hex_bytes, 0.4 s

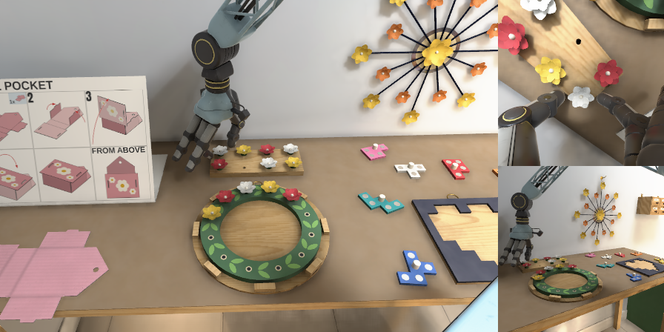R -86 548 740, -3 100 -2, -72 -3 -70, 54, tips 0 -40 175, 30 125 157, 0 37 178, -30 123 159. Camera 593, -1 64 77, 100 1 0

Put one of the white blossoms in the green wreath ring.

80480480B800800800B258008348018008008008007C1801800800800
